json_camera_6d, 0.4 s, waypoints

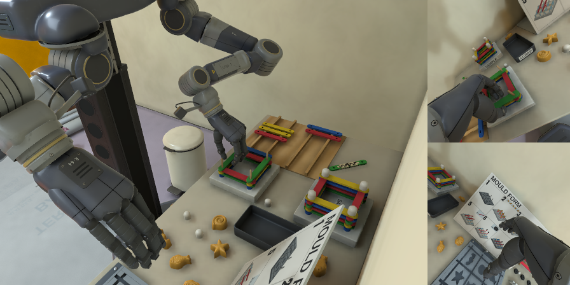R -129 124 434, 7 81 58, 90 20 -38, 96, tips 15 -12 123, 21 106 124, 4 106 125, -13 107 122, -28 104 102. L 46 43 883, 7 81 58, -82 -29 49, 22, tips 15 -28 125, 23 -66 125, 6 -66 126, -10 -40 66, -21 -39 60. Base. Camera 1397, -7 -81 -58
{"right": {"position": [-0.129, 0.124, 0.434], "rotation": [0.428, -0.552, 0.716, 0.901, 0.201, -0.384], "gripper": 0.096, "thumb": [0.015, -0.012, 0.123], "index": [0.021, 0.106, 0.124], "middle": [0.004, 0.106, 0.125], "ring": [-0.013, 0.107, 0.122], "little": [-0.028, 0.104, 0.102]}, "left": {"position": [0.046, 0.043, 0.883], "rotation": [-0.566, 0.513, -0.645, -0.822, -0.286, 0.493], "gripper": 0.022, "thumb": [0.015, -0.028, 0.125], "index": [0.023, -0.066, 0.125], "middle": [0.006, -0.066, 0.126], "ring": [-0.010, -0.040, 0.066], "little": [-0.021, -0.039, 0.060]}, "base": [0.000, 0.000, 0.000]}

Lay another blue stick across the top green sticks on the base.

{"right": {"position": [-0.129, 0.124, 0.434], "rotation": [0.428, -0.551, 0.717, 0.901, 0.200, -0.384], "gripper": 0.096, "thumb": [0.015, -0.012, 0.123], "index": [0.021, 0.106, 0.124], "middle": [0.004, 0.106, 0.125], "ring": [-0.013, 0.107, 0.122], "little": [-0.028, 0.104, 0.102]}, "left": {"position": [0.046, 0.001, 0.858], "rotation": [-0.788, 0.403, -0.466, -0.612, -0.428, 0.665], "gripper": 0.023, "thumb": [0.015, -0.028, 0.125], "index": [0.023, -0.066, 0.125], "middle": [0.006, -0.066, 0.126], "ring": [-0.010, -0.040, 0.066], "little": [-0.021, -0.039, 0.060]}, "base": [0.000, 0.000, 0.000]}
